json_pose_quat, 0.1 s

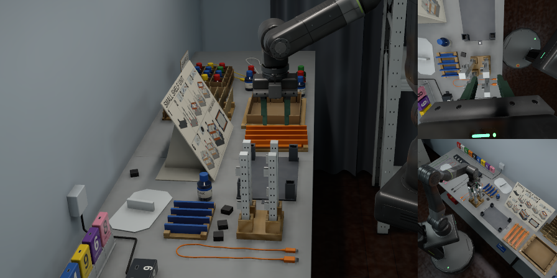R 416 204 302, 0 -1 -100, -86 -51 1, 44. Base. Camera -358 1453 936, 57 -71 -42, -80 -60 -5
{"arm": {"position": [0.416, 0.204, 0.302], "rotation": [0.005, 0.868, -0.496, 0.004], "gripper": 0.044}, "base": [0.000, 0.000, 0.000]}

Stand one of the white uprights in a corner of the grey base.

{"arm": {"position": [0.416, 0.215, 0.287], "rotation": [0.002, 0.859, -0.513, 0.003]}}
